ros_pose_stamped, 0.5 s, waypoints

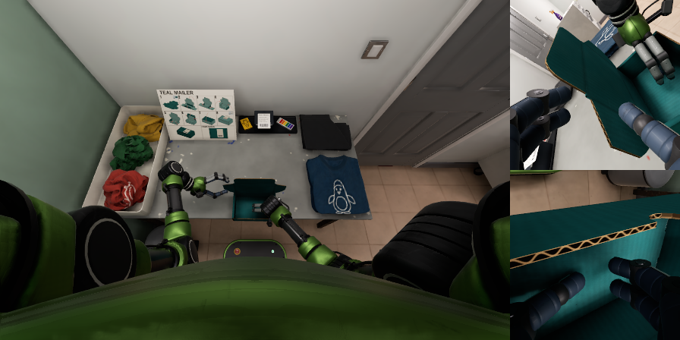R 337 -20 26, 19 49 -85, -6 87 49, 22, tips 0 -18 144, 12 21 147, -12 21 146. L 400 138 199, 13 -95 -27, -59 15 -79, 45, tips 0 31 145, 12 -30 146, -12 -30 147. Base. Head 0 65. Camera 92 1 1022, 43 0 -90, 0 -100 0
right_pose: {position: {x: 0.3368, y: -0.0203, z: 0.0263}, orientation: {x: -0.004, y: 0.962, z: 0.253, w: 0.100}}
right_gripper: {position: 0.0218}
right_thumb: {thumb_x: 0.0000, thumb_y: -0.0179, thumb_z: 0.1440}
right_index: {index_x: 0.0115, index_y: 0.0210, index_z: 0.1469}
right_middle: {middle_x: -0.0115, middle_y: 0.0210, middle_z: 0.1465}
left_pose: {position: {x: 0.3996, y: 0.1383, z: 0.1991}, orientation: {x: 0.289, y: -0.744, z: 0.586, w: 0.138}}
left_gripper: {position: 0.0446}
left_thumb: {thumb_x: 0.0000, thumb_y: 0.0313, thumb_z: 0.1454}
left_index: {index_x: 0.0115, index_y: -0.0304, index_z: 0.1465}
left_middle: {middle_x: -0.0115, middle_y: -0.0305, middle_z: 0.1466}
base: {forward: 0.0000, left: 0.0000, turn_left: 0.000}
head: {pan: 0.001, tilt: 1.131}

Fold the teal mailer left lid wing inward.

right_pose: {position: {x: 0.3363, y: -0.0194, z: 0.0223}, orientation: {x: -0.005, y: 0.963, z: 0.250, w: 0.098}}
right_gripper: {position: 0.0300}
right_thumb: {thumb_x: 0.0000, thumb_y: -0.0267, thumb_z: 0.1469}
right_index: {index_x: 0.0115, index_y: 0.0215, index_z: 0.1477}
right_middle: {middle_x: -0.0115, middle_y: 0.0214, middle_z: 0.1464}
left_pose: {position: {x: 0.4149, y: 0.1222, z: 0.2072}, orientation: {x: 0.330, y: -0.726, z: 0.581, w: 0.162}}
left_gripper: {position: 0.0448}
left_thumb: {thumb_x: 0.0000, thumb_y: 0.0314, thumb_z: 0.1454}
left_index: {index_x: 0.0115, index_y: -0.0303, index_z: 0.1464}
left_middle: {middle_x: -0.0115, middle_y: -0.0308, middle_z: 0.1463}
base: {forward: 0.0000, left: 0.0001, turn_left: 0.000}
head: {pan: 0.001, tilt: 1.128}
